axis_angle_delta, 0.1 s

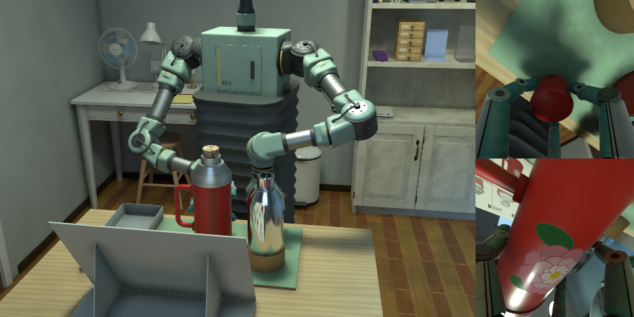R 515 93 124, 87 49 0, -49 87 0, 106, tips 0 -80 145, 35 36 146, -37 36 149. L 407 184 40, 0 0 -100, 100 -8 0, 59, tips 0 31 146, 33 -20 146, -36 -23 146. Base. Camera 1710 600 778, -87 -33 -36, -35 94 -1

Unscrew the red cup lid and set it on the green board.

right position: 0.0 0.0 0.0; rotation: 0.06 0.97 0.22 0.1; gripper: 9.1; thumb: 0.0 4.4 0.4; index: -2.8 -3.5 -1.2; middle: 2.8 -3.1 -0.8
left position: -0.1 0.0 0.9; rotation: -0.14 -0.95 0.27 0.1; gripper: 6.3; thumb: 0.0 0.4 0.0; index: 0.2 -0.1 0.0; middle: -0.2 -0.1 0.0
base: 0.0 0.0 0.0
